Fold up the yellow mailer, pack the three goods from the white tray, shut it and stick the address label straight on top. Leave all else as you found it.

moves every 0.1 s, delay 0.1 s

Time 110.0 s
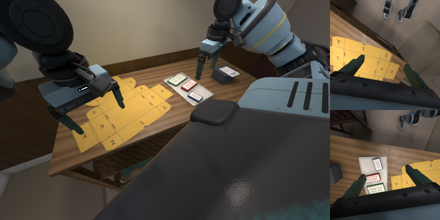C549 R542565358501600500431500428110e605544330 L453562297499600500431500428110e408521235 E454549

hold
B500498500
B501494498
B503488497
B504482495
B505477494
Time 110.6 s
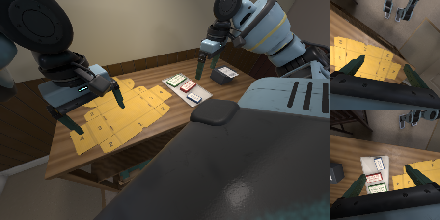C549 R542564358501600500431500428110e605544330 L453562297499600500431500428110e409521236 E454549

B506472493
B507468492
B508466491
B508466491
B507466492
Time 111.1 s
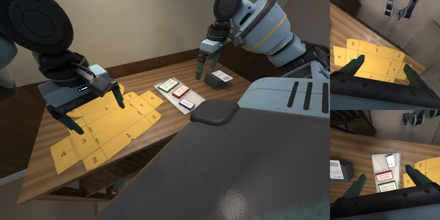C550 R542565358501600499431500428110e605544330 L453562297499600500431500428110e408521235 E454549

B507466492
B507469492
B506472492
B505476494
B505480495
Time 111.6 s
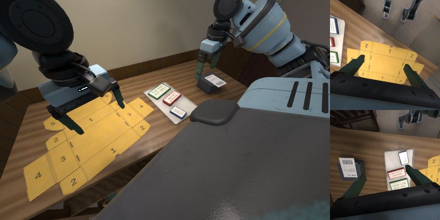C550 R542565358501600499431500428110e605544330 L453562297499600500431500428110e408521235 E454549

B503486496
B502492498
hold
hold
hold
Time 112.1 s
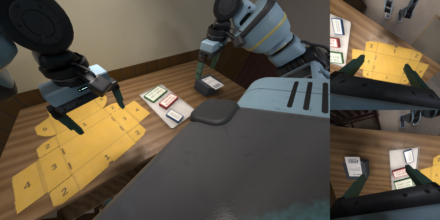C549 R542565358501600499431500428110e605544330 L453562297499600500431500428110e408521236 E454549

hold
hold
E505500
E526498
E558495
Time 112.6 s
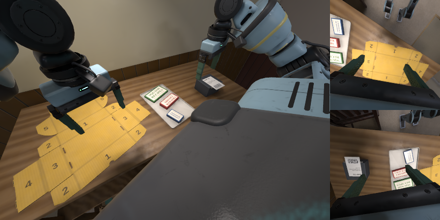C549 R543565357501600500430500429110e606544329 L454562297499600500430500429110e408521236 E455549

E590491
E610489
E613489
E598491
E567494
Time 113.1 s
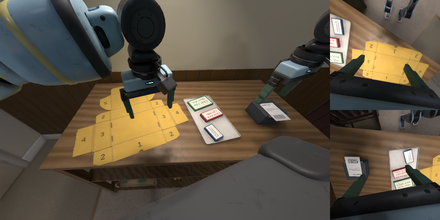C547 R598566319500600499404500471110e640545264 L492563309500600501404500471110e422522278 E483547

hold
hold
hold
hold
hold
hold
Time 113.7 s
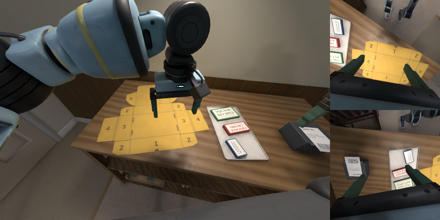C546 R612566300500600499401500488110e644545238 L505564309500600501401500488110e432522290 E493546

R494503506502498507460 L491505507500500500492
R486505513505495515460 L481512514500500499484
R478506522508492522460 L471519523
R472506529511491528466 L463524529500500499492
R471503533514492530500 L460526531500500499500
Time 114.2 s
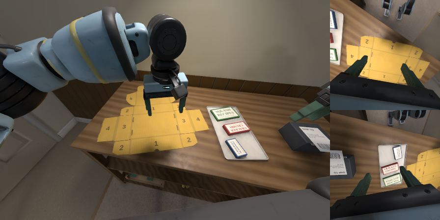C546 R605568307474596507405476478073e644547238 L496570316501600501401501488087e425526290 E493546

R471498534516493530500 L460526531500500498492
R472492534518495529500 L460526531e474514495
R472488533520497528500 L459526532501500499492
R472484532521499528500 L460525532501500499500
R472480532521500528500e499506501 L460525532500500499492
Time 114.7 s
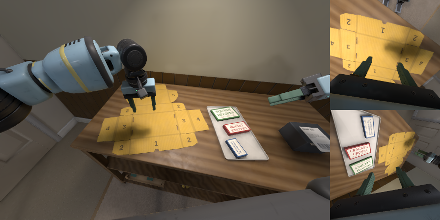C546 R590565325428563529432442456060e644552237 L474584334503600501401503488070e410535288 E493546

R469477530521503527500e499504502 L460526531500500499500
R465477527520506526500e498509504 L460526531
R464483522514508524500e496519506 L463525529501499499500
R465488518509509521500e492531510 L465525528501499498500
R467497518504508517500e488538515 L467529526
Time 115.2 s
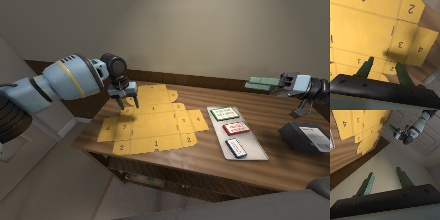C546 R571554341415508551458432440060e642561240 L450600352506600501401506488062e405545287 E493546

R471506522498507513500e485538520 L468534525500500500497
R472514528493505509500e481533527 L475533521500500500497
R472522533490503505500e480523534 L483527514501500500500
R469529535487500501500e478515539 L490517508
R463536535484498496500e475509544
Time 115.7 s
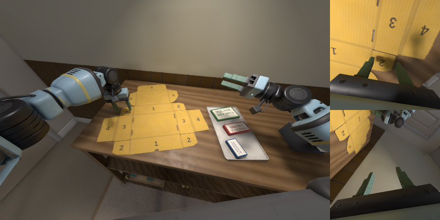C546 R558562355419502558464420452060e634574252 L438614361507600501401507488059e409551288 E493546

R457541532482497491500
R455547526481496486500 L500500500
R455550519480495481500
R459551512479494477500
R465550507479494473500
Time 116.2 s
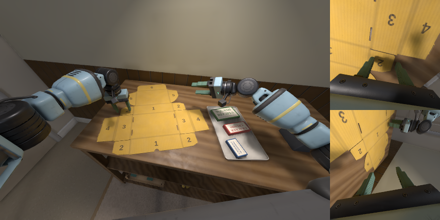C546 R534586369420539545448418477060e619574276 L438615361507600501401507488059e410552288 E493546

R474545502481494471500
R482539500483495470500
R490534499485495469500e454477533
R495528500486494467500
R500522502488494466500
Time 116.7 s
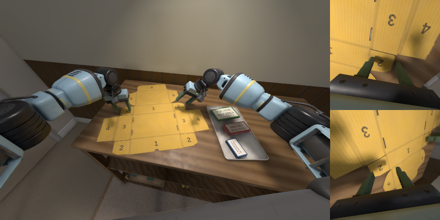C546 R523609370452586515412453492060e595565297 L438615361507600501401507488059e410553288 E493546

R502516503490494469500
R503509504493495476500
R502505503496497485500
R501502501
hold
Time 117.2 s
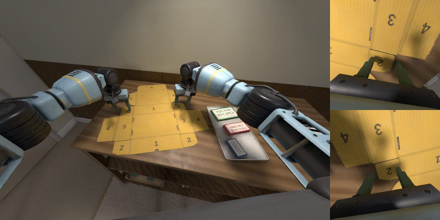C546 R524615372493600499401493488060e567556306 L438615361507600501401507488059e410553288 E493546

R500500500500500500500
hold
hold
hold
R503514501 L498511503
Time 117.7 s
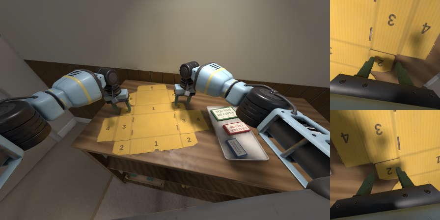C546 R524615372493600499401493488060e567556306 L438615361507600501401507488059e410553288 E493546

R504526501 L497520505
R498521500 L503517504
R491507500 L509508503
R489507500 L511508503
R488507499 L513508503
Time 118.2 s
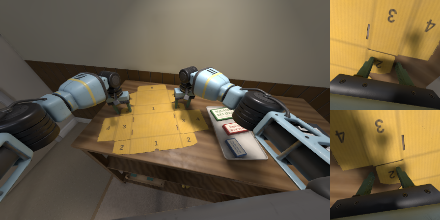C546 R524621372495600499401495488061e564559307 L437619363504600501401504486060e414555290 E493546

R490506499 L512507503
R493504500 L511505503
R493498500 L510498502
R493490500 L509490502
R491480499500499503500 L509480502501501496500
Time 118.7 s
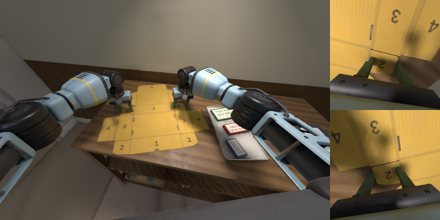C546 R523620372495600499401495489061e564559306 L439618363505600501401505487060e415555289 E493546

R488474497500499504495e502486502 L512474501501501495496
R482473496500499506500 L518473501501501494500
R475473496499499508488 L525474502501501492491
R469479495498499510500 L531479503501501490500
R464488495498499511495 L537488504501501489495e510496503
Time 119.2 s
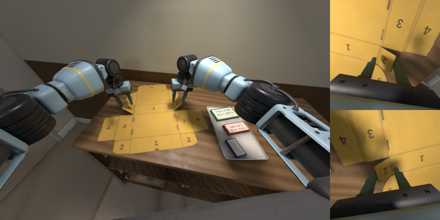C546 R517605372488599499401488488049e564552308 L445603365512599502402512487049e414549290 E493546

R463499494498500512500 L538499504500500488500e512502503
R462510494497500512500 L538510504500500489500
R468522495497500509500 L532522504500500490500
R475532496498500508500 L524532503500500492500
R483531499499500507500 L516531503501500494500
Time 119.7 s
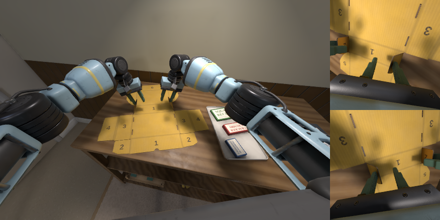C546 R498608368470595496406469489044e557556306 L464606366530595503406530488044e422552291 E493546

R490521499 L511521501501500496500
R495520498500500502500 L505520499
R497518499 L502518500
R500512501 L500512501
L500507501
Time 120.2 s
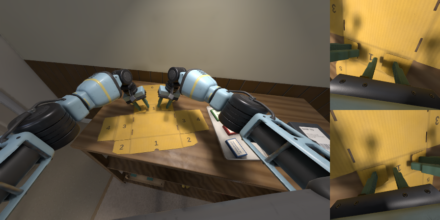C546 R495617369466594496407466489044e554561306 L467615367534594504407534488044e425557291 E493546

hold
hold
R503493501500500497500 L498493500500500502500
R507478501500500495500 L494478499499500505500
R516462500501500492500e512475505 L484462496499500508500e487474501
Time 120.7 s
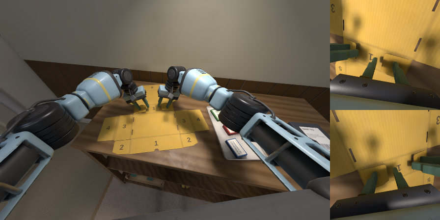C546 R496614368469595496406469488044e554560305 L466613366531595504406531488044e425556291 E493546

R526457495501500490500 L477456490499500510500e479470499
R534465486501500490500 L471464479499500510500e464476493
R537479477501500491504 L470478468498500509504e454485487
R535491468501500493500 L473491459498500507500e450492482
R532502459500500495505 L478501452499500505506e450499478
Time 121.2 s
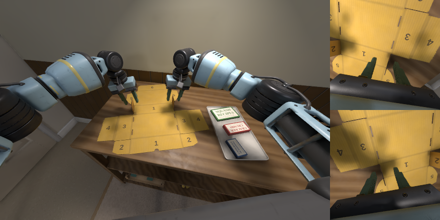C546 R514597359486599499402486488048e575550306 L451595353513599502402513488048e404544286 E493546

R529510455500500497500 L484509449499501503500e455503476
R525515453500500498505 L488515447499501502505e461506476
R522520452499500498500 L491519447499500502500e466508476
R519523453499500498500 L493522449e471509477
R517525453 L495525450499500501500e475510478
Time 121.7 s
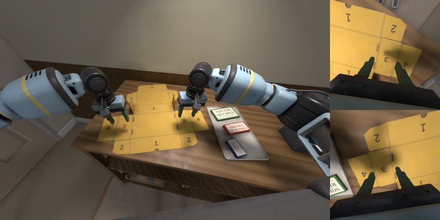C546 R527605334491600500401491488058e599556298 L445603325508600502401509488059e382547273 E493546

R516526454499500499500 L496525452e480511480
R512526465 L498525463499500501500e486511485
R506526478499500499503 L499525476e494512492
R502518489 L500518489e497508496
L500507497
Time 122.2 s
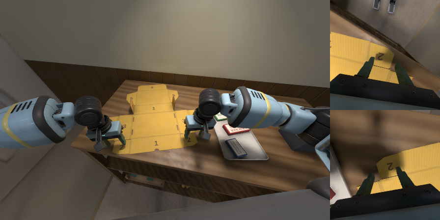C546 R532617318493600499401493488061e607561292 L443615309507600502401507488059e376552266 E493546

hold
hold
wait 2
R500508501 L501508502
R500515500 L502515504500501500500
R496512499 L505512504
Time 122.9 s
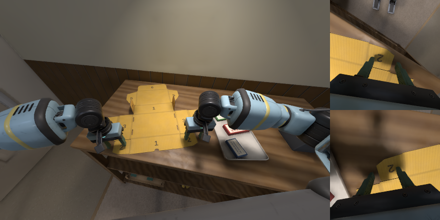C546 R532620318493600499401493488061e607563291 L444618309507600501401507488059e376554267 E493546

R491509499 L509505503
R489508499499500502500 L511505503
R488508498499500503497 L510505503
L508504502
R493506499 L507502502
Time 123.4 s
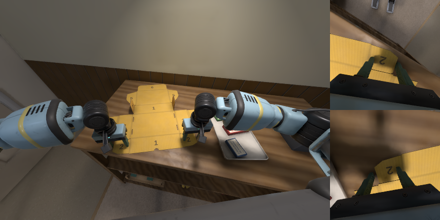C546 R530620318495600499401495488059e604564294 L446619310504600501401504488060e379554269 E493546

R495500499 L507496502
R495492499 L508488502
R492482499500500504500 L509480501500501496500
R488476498500500505496 L512476501501501495496
R482474496500499507500 L517474502501501493500e502489503
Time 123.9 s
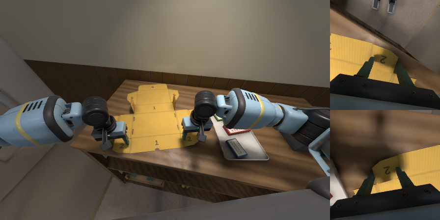C546 R529616317495600499401495489060e604562293 L447614310505600501401505488060e379552269 E493546

R475475496499499509491 L524474503501501491491
R469479495499499511500e492495506 L530479503501500489500
R464489494498499513494e491501505 L535489503501500488495
R461500494498499513500 L536499504501501488500
R463512494497499512500 L535510504500501488500
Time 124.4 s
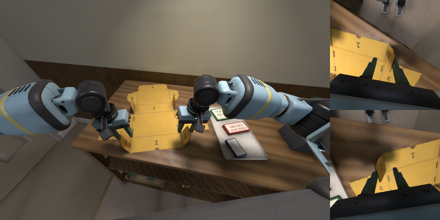C546 R518602317483598499402483489044e601557297 L458600312517599503402517488044e381547273 E493546

R468524495497500510500 L531521503500500489500
R476534496497500508500 L525531502500500492500
R483532498499500507500 L517531503500500493500
R490522498501500505500 L510521501501500495500
R495521498 L504520499e502509499
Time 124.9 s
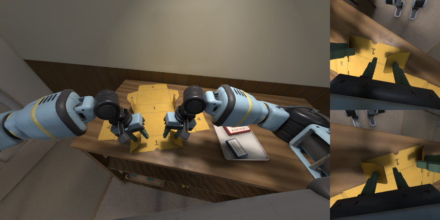C546 R504611314468595496406468490044e595566297 L472609312532595503406532489044e386556275 E493546

R498518500 L502518500e502506500
R500511501 L501512501
R500508500499500500500
hold
hold
